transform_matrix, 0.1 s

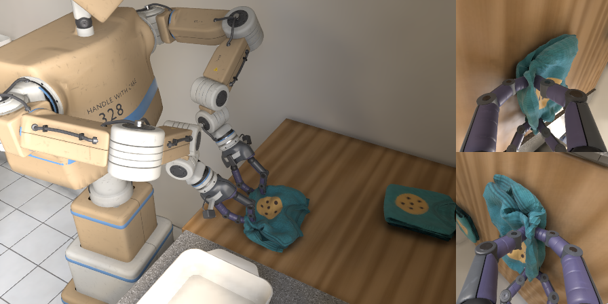R 443 -42 932, 60 24 -77, -79 -3 -62, 2, tips 0 -11 146, 0 8 146. L 438 67 932, 61 -10 -78, 79 3 61, 0, tips 0 7 144, 0 -10 144. Base. Camera 700 -821 1720, -30 76 -58, 93 37 0
right matrix: 0.172 -0.785 0.595 0.443 -0.969 -0.027 0.244 -0.042 -0.176 -0.619 -0.766 0.932; gripper: 0.002; thumb: 0.000 -0.011 0.146; index: 0.000 0.008 0.146
left matrix: 0.040 0.790 0.612 0.438 0.994 0.030 -0.104 0.067 -0.100 0.613 -0.784 0.932; gripper: 0.000; thumb: 0.000 0.007 0.144; index: 0.000 -0.010 0.144
base: 0.000 0.000 0.000

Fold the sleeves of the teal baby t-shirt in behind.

right matrix: 0.163 -0.814 0.558 0.435 -0.969 -0.027 0.245 -0.043 -0.184 -0.580 -0.793 0.932; gripper: 0.000; thumb: 0.000 0.023 0.124; index: 0.000 -0.037 0.111
left matrix: 0.045 0.814 0.579 0.430 0.994 0.021 -0.106 0.068 -0.099 0.581 -0.808 0.932; thumb: 0.000 -0.022 0.124; index: 0.000 0.029 0.115
